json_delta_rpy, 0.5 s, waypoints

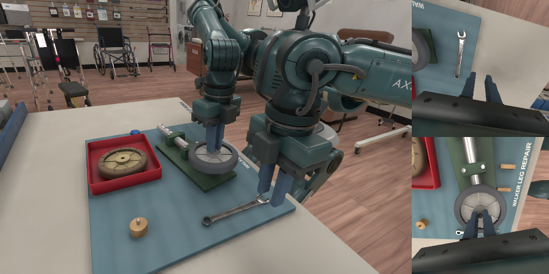R 410 154 108, 0 0 -100, -97 -26 0, 12. L 418 357 134, 0 0 -100, 0 100 0, 22. Base. Camera 649 541 382, -42 -76 -48, -89 46 5

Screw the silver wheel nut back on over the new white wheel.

{"right": {"position": {"x": -0.3, "y": 0.9, "z": 1.0}, "rotation": {"roll": 0.0, "pitch": 0.0, "yaw": 0.2}, "grip": 0.20}, "left": {"position": {"x": -0.1, "y": 0.1, "z": 0.0}}, "base": {"forward": 0.1, "left": 0.0, "turn_left": 0.0}}
